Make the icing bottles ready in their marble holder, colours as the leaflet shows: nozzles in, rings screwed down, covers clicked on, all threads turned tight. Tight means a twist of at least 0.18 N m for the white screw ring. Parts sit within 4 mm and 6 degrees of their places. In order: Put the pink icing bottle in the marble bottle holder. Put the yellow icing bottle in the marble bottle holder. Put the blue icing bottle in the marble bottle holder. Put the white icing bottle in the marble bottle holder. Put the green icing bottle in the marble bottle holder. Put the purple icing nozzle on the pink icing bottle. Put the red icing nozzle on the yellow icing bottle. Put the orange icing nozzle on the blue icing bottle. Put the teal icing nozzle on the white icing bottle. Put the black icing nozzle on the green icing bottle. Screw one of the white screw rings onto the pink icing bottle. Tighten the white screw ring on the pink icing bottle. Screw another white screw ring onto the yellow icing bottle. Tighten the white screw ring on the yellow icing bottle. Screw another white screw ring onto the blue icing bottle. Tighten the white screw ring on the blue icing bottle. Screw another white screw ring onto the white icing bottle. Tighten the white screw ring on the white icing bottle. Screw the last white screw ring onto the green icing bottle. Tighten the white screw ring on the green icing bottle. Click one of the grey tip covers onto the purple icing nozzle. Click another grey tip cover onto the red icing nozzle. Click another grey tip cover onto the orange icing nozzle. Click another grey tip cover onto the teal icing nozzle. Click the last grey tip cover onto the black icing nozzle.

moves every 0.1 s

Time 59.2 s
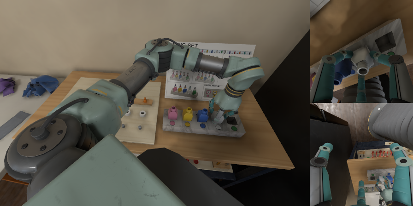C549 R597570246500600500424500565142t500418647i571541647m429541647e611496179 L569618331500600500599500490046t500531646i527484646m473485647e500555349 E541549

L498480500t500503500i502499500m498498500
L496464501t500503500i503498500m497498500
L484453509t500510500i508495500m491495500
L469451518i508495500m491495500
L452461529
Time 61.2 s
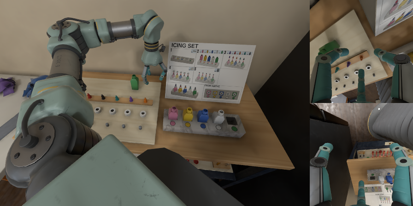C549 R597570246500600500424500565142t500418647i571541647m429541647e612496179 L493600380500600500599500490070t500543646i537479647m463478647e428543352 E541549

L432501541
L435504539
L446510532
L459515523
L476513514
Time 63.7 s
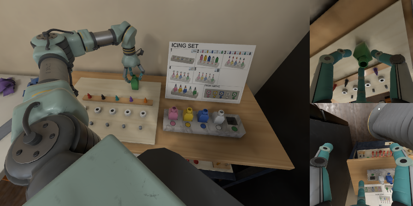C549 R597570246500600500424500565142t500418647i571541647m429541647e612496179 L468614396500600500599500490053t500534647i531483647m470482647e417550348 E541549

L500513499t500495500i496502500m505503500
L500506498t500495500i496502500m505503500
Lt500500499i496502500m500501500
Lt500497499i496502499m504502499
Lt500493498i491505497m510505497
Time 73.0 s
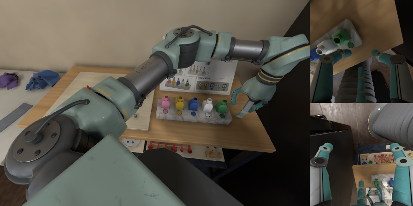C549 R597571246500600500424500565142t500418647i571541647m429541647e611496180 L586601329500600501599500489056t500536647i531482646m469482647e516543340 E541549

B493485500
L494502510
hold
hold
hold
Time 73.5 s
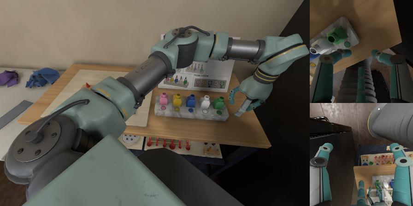C549 R597570246500600499424501565142t500418647i571541647m429541647e612495178 L586602330500600499599500490056t500536647i531482646m469482647e516543337 E541549

hold
hold
hold
hold
hold
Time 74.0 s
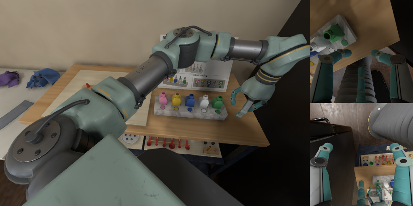C549 R597571246500600500424500565142t500418647i571541647m429541647e611496180 L586602330500600500599500489056t500536647i531482646m469482647e516543339 E541549

hold
hold
hold
hold
L481499508t500495500i496502500m504503500
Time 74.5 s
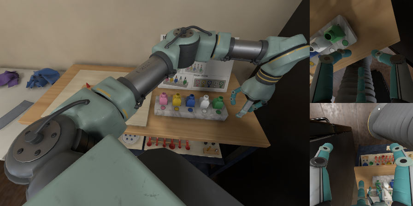C549 R597571246500600500424500565142t500418647i571541647m429541647e611496179 L586602329500600500599500489056t500536647i531482646m469482647e516543339 E541549

L463500517t500494500
L442500527t500494500i496502500m505503500
L431499531t500495500i496502500m505503500
L425499533i496502500
L423499533t500496499i496502499m504503499
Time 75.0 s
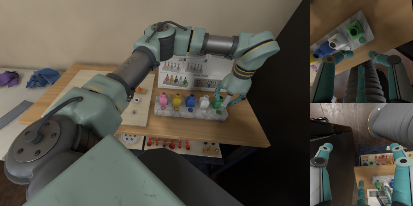C549 R597570246500600500424500565142t500418647i571541647m429541647e611496179 L569602338500600500599500490042t500528647i526485646m475486647e499543349 E541549

L423500533t500499500i498501500m501501500
L423500534
L423500534t500501500
L422500535
L422500534
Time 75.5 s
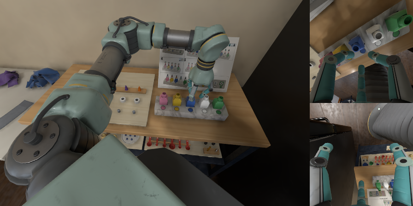C549 R597570246500600500424500565142t500418647i571541647m429541647e612496179 L541602351501600500599499489039t500527647i524486646m476487647e470543358 E541549

L422500534
L423500533
L423500534
L423500534
L423500534
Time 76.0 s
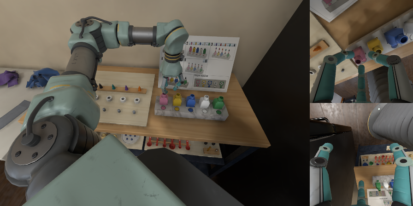C549 R597570246500600500424500565142t500418647i571541647m429541647e612496179 L513603364500600500599500490039t500528647i524486646m476487647e442543357 E541549

L423499533
L424499533
L424500533
L424500534
L424504534
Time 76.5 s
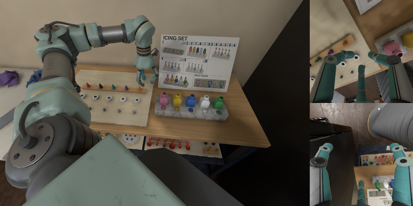C549 R597570246500600500424500565142t500418647i571541647m429541647e612496179 L485603377500600500599500489039t500528647i524486646m476487647e419545349 E541549

L425508533
L430519531
L437529527
L454537519
L470537511
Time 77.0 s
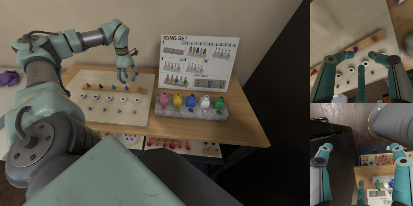C549 R597570246500600500424500565142t500418647i571541647m429541647e612496179 L460611389500600500599500490039t500528647i524486646m476487647e407549342 E541549

L485528505
hold
hold
hold
hold
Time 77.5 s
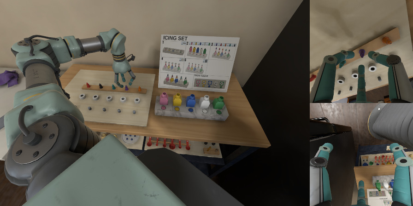C549 R597570246500600500424500565142t500418647i571541647m429541647e612496179 L456618390500600500599500489039t500528647i524486646m476487647e406551341 E541549

hold
hold
L501498498
L502498497
hold
hold
L501498498
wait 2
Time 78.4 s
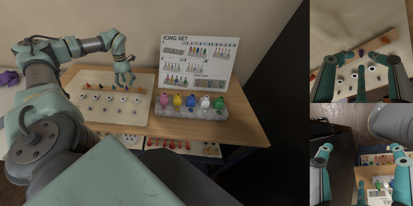C549 R597570246500600500424500565142t500418647i571541647m429541647e612496179 L456618390500600500599500490039t500528647i524486646m476487647e406551341 E541549

L500504498t500495500i496502500m505503500
L500511498
L500517498t500495500i496502500
L500520499t500495500i496502500m505503500
L500517499t500495500i496502500m505503500
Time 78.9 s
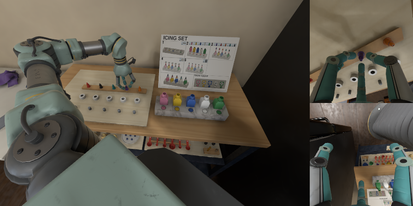C549 R597570246500600500424500565142t500418647i571541647m429541647e612496179 L456622390500600500599500490028t500522647i520488646m481490647e406552341 E541549

L500513499t500495500i496503500m505503500
Lt500495500i496503500m505503500
Lt500495500i496503500m505503500
Lt500495500i496502500m505503500
Lt500495500i496502500m505503499
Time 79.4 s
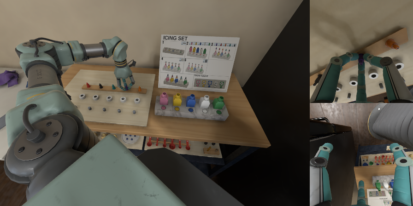C549 R597570246500600500424500565142t500418647i571541647m429541647e612496179 L456626390500600500599500490013t500514647i514492647m488493648e407553341 E541549

Lt500500499i496502500m501500499
L501496498t500499500i499500500m503501499
L506484495t500495497i495503497m507504496
L514470491t500491496i492505495m511507494
L529460483
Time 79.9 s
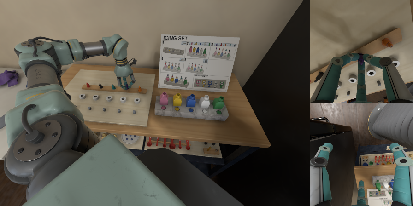C549 R597570246500600500424500565142t500418647i571541647m429541647e612496179 L458622389500600500599500490010t500513646i513493646m490494647e407552341 E541549

L543457475t500493497m509506495
L555460468
L560463465
L563465463e535485520
L563466462e540483521
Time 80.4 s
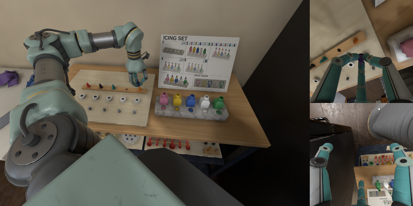C549 R597570246500600500424500565142t500418647i571541647m429541647e612496179 L478608378500600500599500490010t500512646i513493646m490494647e413549346 E541549

L563467462e544482521
L563468462e547480520
L563470462e551481519
L562474463e555485518
L553484468e547490514
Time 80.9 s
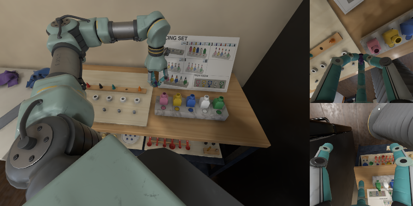C549 R597570246500600500424500565142t500418647i571541647m429541647e612496179 L502597364500600500599500490010t500512646i513493646m490494647e430541353 E541549

L541495475e539497511
L525501484
hold
hold
hold
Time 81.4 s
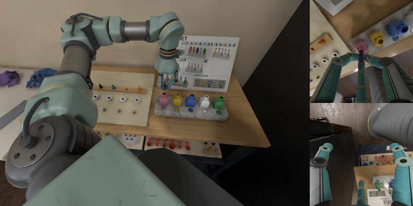C549 R597570246500600500424500565142t500418647i571541647m429541647e612496179 L510597359500600500599500490010t500512646i513493646m490494647e440541356 E541549

hold
hold
L500499499
hold
hold
L499499499i491505495m508505496
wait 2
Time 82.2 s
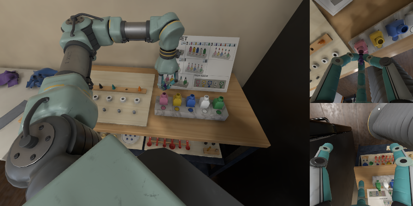C549 R597570246500600500424500565142t500418647i571541647m429541647e612496179 L510597359500600500599500489010t500512646i513493646m489494647e440541356 E541549

L498502498
L498506497
L498512497
L498516498
L499517499
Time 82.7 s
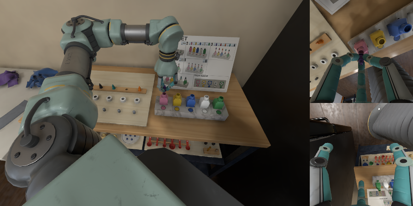C549 R597570246500600500424500565142t500418647i571541647m429541647e612496179 L510600359500600500599500490010t500512646i513493646m489494647e439542356 E541549

L499516499
L499513499
L499510499
hold
hold
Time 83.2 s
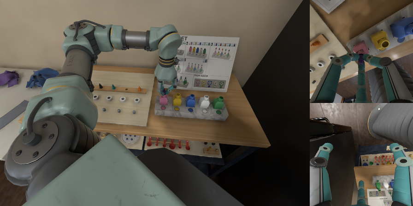C549 R597571246500600500424500565142t500418647i571541647m429541647e612496179 L510605359500600500599500489010t500513646i513493646m490494647e439545356 E541549

hold
Lt500492496i490506494m510506494
Lt500491496i488506494m511507494
Li488507493m512507493
Lt500493497i491505495m509505495
L499500499t500498499i497502499m503502499
Lt500501500i501500500m499500500
L499499499t500502500i502499500m498499500
L499496499t500503500i503498500m497498500
L497482500t500504500i503498500m496497500
L492468501t500513500i510494500m488493500
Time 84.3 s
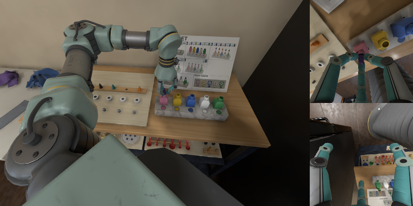C549 R597571246500600500424500565142t500418647i571541647m429541647e612496179 L510605359500600500599500489016t500516647i516491646m487493647e439545356 E541549

L474463507i508495500m489493500
L455469513
L438483519t500503500
L429495522
L426504523
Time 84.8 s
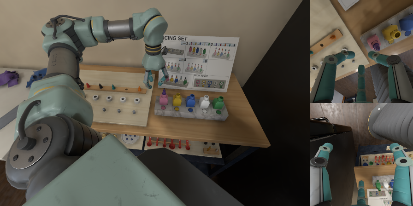C549 R597570246500600500424500565142t500418647i571541647m429541647e612496179 L494595364500600500599500489039t500528647i523487646m476486647e425542351 E541549

L425509523
L425511523
L425512523
L426512523
L425513523
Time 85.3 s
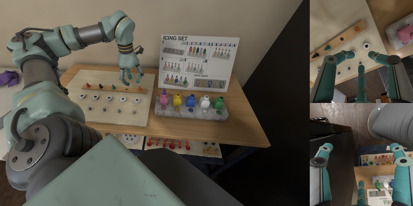C549 R597570246500600500424500565142t500418647i571541647m429541647e612496179 L467599373501600500599499490039t500528647i524486646m476486647e405547340 E541549

L426513523
L425513522
L426512522
L425512522
L426512523
